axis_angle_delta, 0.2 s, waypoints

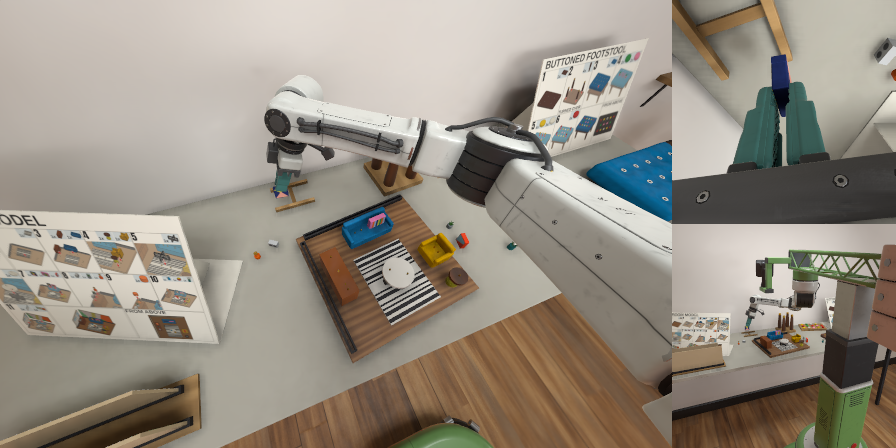R 947 165 104, 4 35 -94, -99 13 0, 11. Base. Head -20 57. Camera 508 172 559, 51 -19 -84, -34 -94 0

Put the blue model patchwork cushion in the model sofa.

position: 0.0 0.0 0.0; rotation: 0.53 -0.77 -0.35 0.1; gripper: 0.6
base: -4.3 -1.7 0.0
